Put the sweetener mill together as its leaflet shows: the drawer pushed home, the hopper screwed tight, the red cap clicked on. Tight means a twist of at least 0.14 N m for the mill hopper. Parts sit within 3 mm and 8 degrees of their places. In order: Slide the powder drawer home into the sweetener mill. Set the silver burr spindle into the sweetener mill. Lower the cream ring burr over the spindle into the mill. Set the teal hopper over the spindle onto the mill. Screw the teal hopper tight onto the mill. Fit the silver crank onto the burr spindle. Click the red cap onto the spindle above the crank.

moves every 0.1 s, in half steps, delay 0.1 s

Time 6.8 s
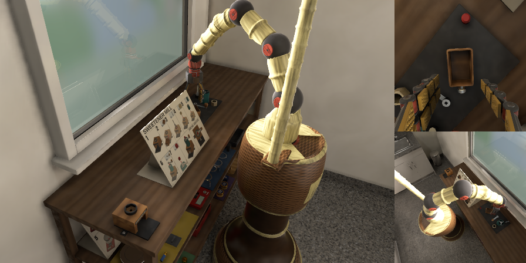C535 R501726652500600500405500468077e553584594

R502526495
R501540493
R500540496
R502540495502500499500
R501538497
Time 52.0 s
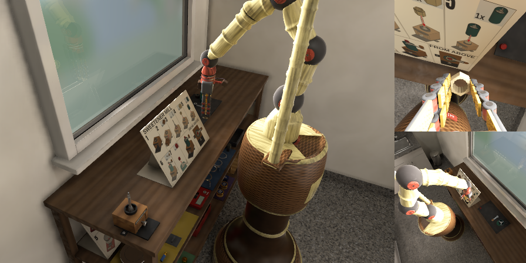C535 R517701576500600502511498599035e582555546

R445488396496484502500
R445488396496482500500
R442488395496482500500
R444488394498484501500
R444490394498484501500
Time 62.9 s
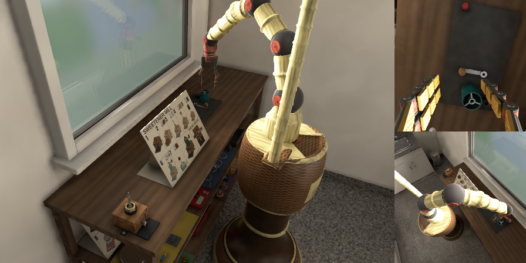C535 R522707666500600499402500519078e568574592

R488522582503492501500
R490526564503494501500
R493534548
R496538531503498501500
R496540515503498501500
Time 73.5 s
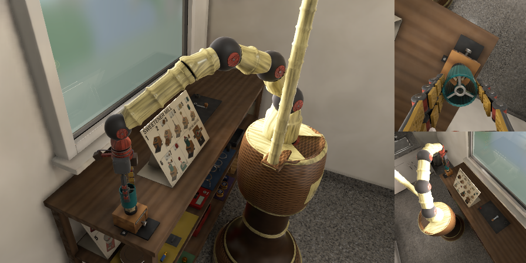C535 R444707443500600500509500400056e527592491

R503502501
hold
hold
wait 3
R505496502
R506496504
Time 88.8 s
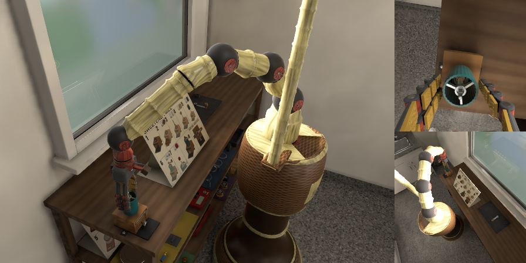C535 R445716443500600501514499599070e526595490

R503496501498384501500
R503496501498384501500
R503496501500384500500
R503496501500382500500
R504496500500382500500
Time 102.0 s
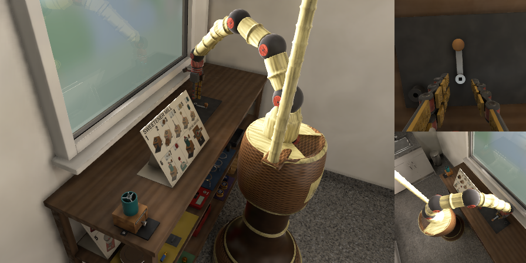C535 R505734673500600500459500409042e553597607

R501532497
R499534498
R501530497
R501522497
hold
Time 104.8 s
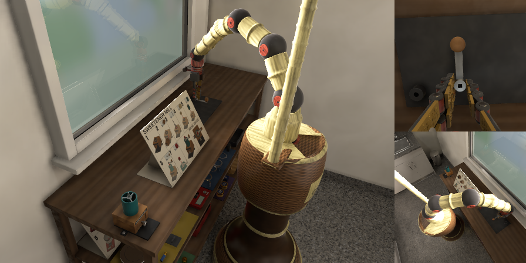C535 R505733673500600500459500409020e553596606

hold
hold
hold
R507484483500496500500
R516468465500492500500
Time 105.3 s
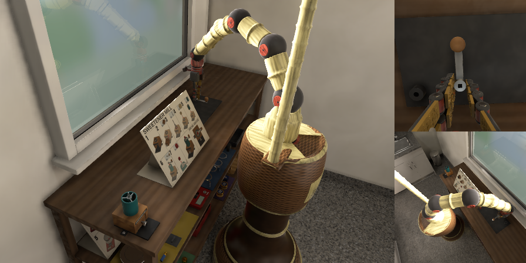C535 R505733673500600500459500409020e553596606

R527448442502488499500
R534434425500484500500
R535428410500480500500
R533428405499480498500
R529432402499478498500
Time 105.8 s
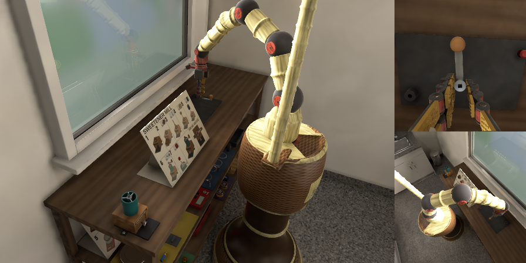C535 R511721659499600501470501405020e560581594

R526434401496478497500
R520436398496478497500
R516438395497478499500
R512442391497478499500
R509444390497478499500
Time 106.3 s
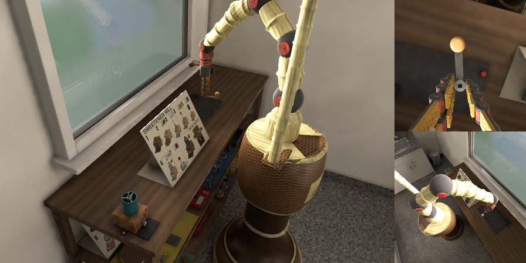C535 R517704631500600502490502401020e572563570

R502448389497478499500
R496454390497476499500
R491458388497476499500
R485460386496476500500
R482464384496478500500
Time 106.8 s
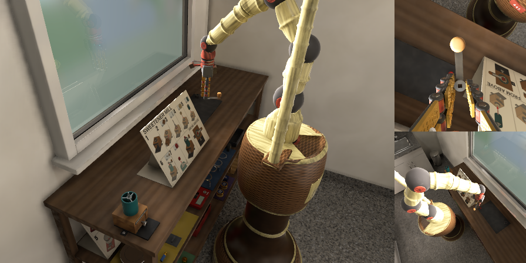C535 R516692603500600502510502400020e582555551

R478468386497478499500
R472474387497478499500
R465476387496478500500
R462482389496478500500
R460484390496478500500
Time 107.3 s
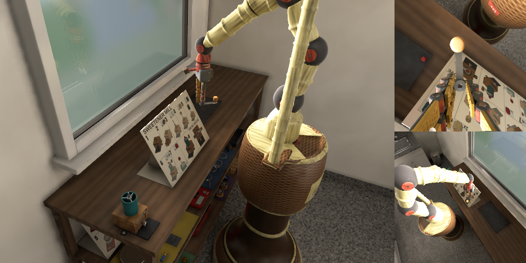C535 R509686575500600502528501404020e586552541

R457488389497480499500
R453490389498480501500
R449494391496480502500
R448494392496480502500
R448494392496480500500
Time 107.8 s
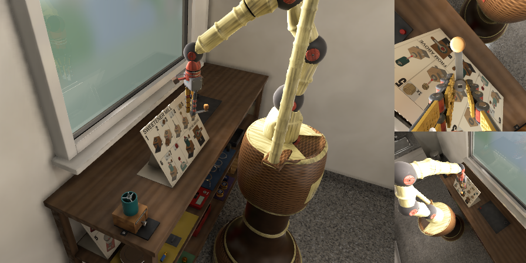C535 R498684550500600502543501410020e583553538

R448494392498480501500
R448496392498480501500
R448496392496480502500
R448494392496480500500
R448494392498480501500
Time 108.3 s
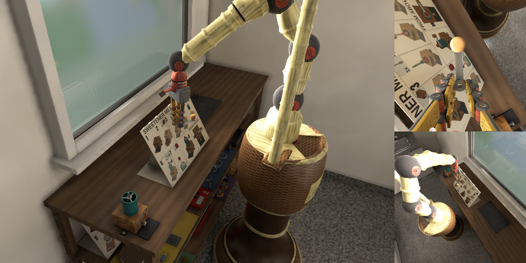C535 R485684523500600501558501419020e572555531

R448494392498480501500
R448494389498480501500
R449496391496480502500
R447496390496480502500
R448494392498480501500
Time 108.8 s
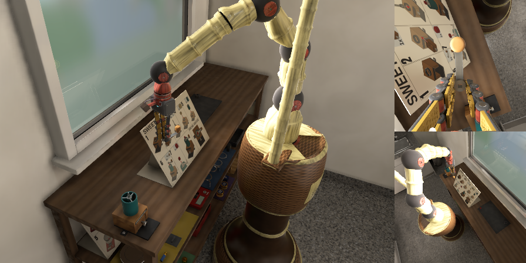C535 R470683493500600501573501431020e556561519

R448494392498480501500
R449496391498480501500
R449496391498480501500
R450494393498480501500
R453494398498482501500
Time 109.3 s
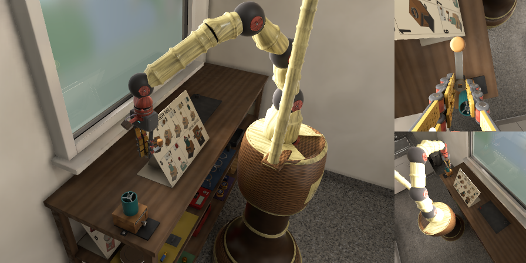C535 R458683469500600501583500444020e545569508

R459498411496484502500
R466504423496486502500
R471514438498488501500
R478528453498490501500
R486548467
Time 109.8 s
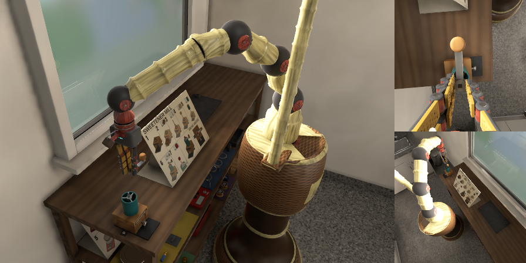C535 R447684447501600500590500455020e535580497

R493562481
R499562494501498502500
R503548501
R504528500
R505514502
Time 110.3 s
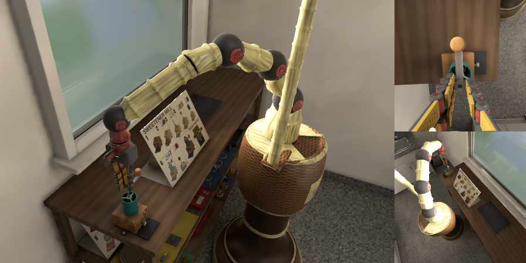C535 R444698442500600500591500458020e530588492

R504506500
R503500501
hold
hold
hold
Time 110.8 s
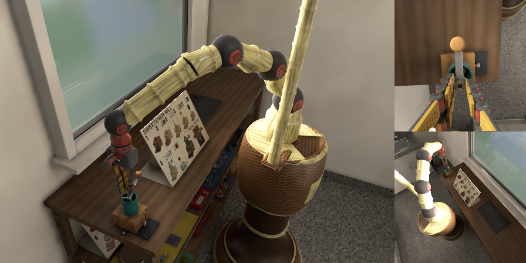C535 R444701442500600500591500458020e529589492

hold
R505496502
R506496504
hold
R504494503
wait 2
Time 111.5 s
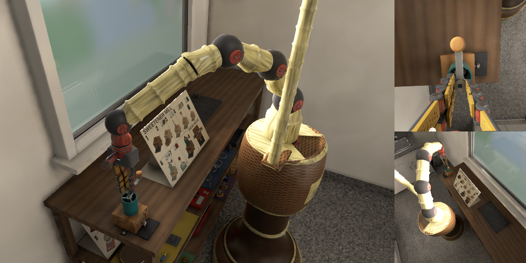C535 R445701443500600500591500458020e529589492

hold
R505504502
R505512502
R504516503500498500500
R503514501
R503512501
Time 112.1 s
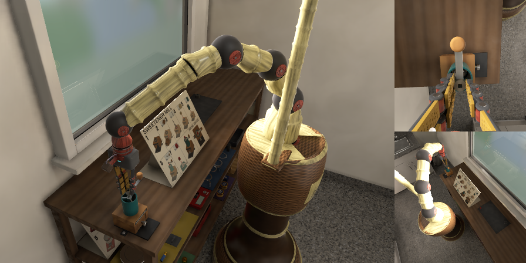C535 R445703443500600500591500459020e529590492

R503512501
R503506501
hold
hold
hold
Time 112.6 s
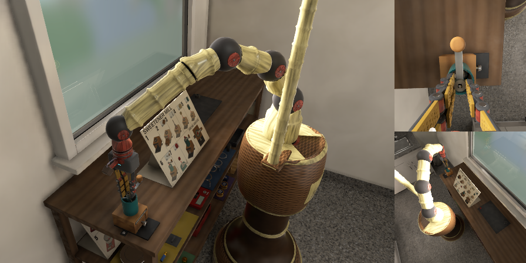C535 R445706443500600500591500459020e528591491

hold
R503504501500502500500
R503512501500502500518
hold
R503502501
hold
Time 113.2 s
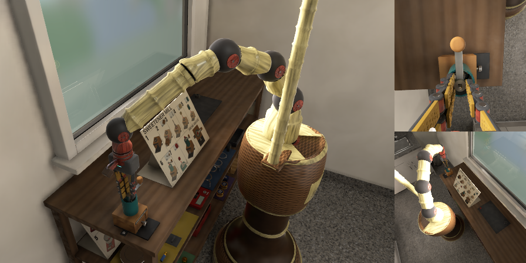C535 R445708443500600500591500458021e527592491

R504496500
hold
hold
hold
R503476501
R504454504
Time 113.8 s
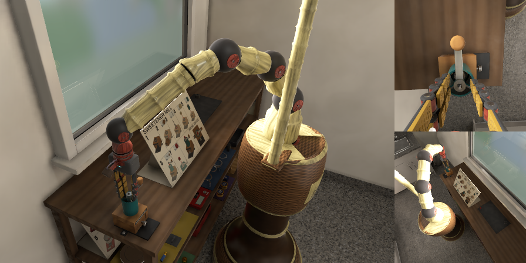C535 R445708443500600500591500458038e528591491

R516428519
R532424540500496500500
R549440565500492500500
R562470583500490500500
R570492594502490499500
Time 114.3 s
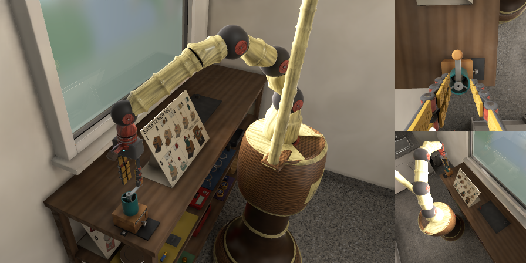C535 R450694450499600500592501461038e535581497

R568498595502490499500
R570498594502490499500
R570500594501490497500
R570498594502490499500
R571498596502488499500
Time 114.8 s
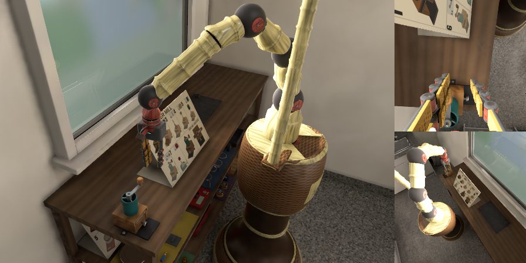C535 R468694476500600499595500470038e552566513

R571498596502488499500
R570496594502490499500
R568498595502490499500
R568498595502490499500
R570498594501488497500
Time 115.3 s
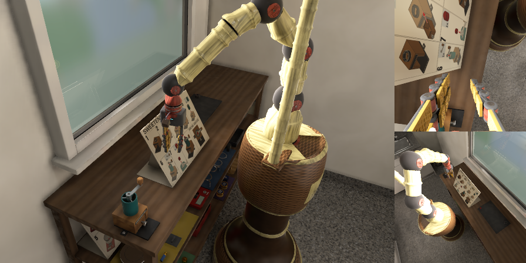C535 R485694500499600499598501479038e567558525

R570498594502490499500
R568498595502490499500
R568498595502490499500
R568498595502488499500
R568498595504488498500
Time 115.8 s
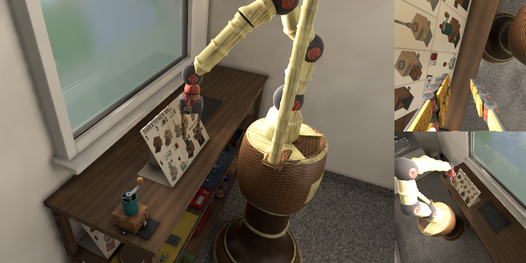C535 R502695524499600499599501489038e582554533

R570498594504490498500
R568498595504490498500
R568498595502490499500
R567498596502488499500
R561502599504488498500
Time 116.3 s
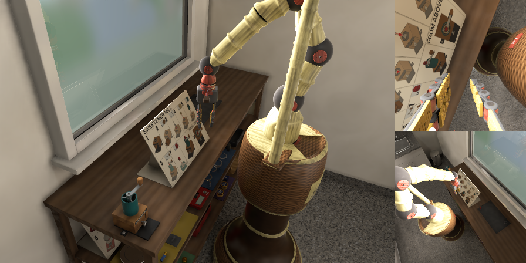C535 R519695548500600499600500498038e595552536

R554506603504488498500
R541510607504488498500
R530516613504488498503
R515522614504488498503
R501528614504488500503
